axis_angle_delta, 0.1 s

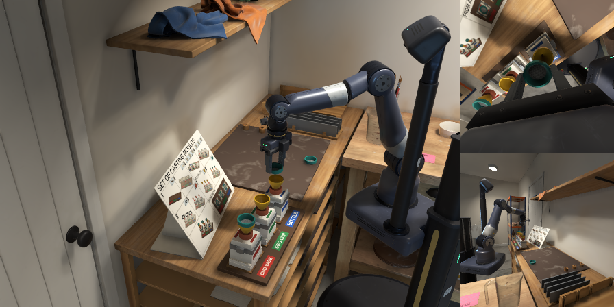R 260 452 237, 1 -1 -100, 15 -99 1, 55. Base. Camera -743 1324 1050, 72 -49 -50, -57 -82 -1

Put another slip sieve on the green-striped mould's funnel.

position: -2.8 5.3 0.4; rotation: -0.02 0.00 1.00 3.5; gripper: 4.5
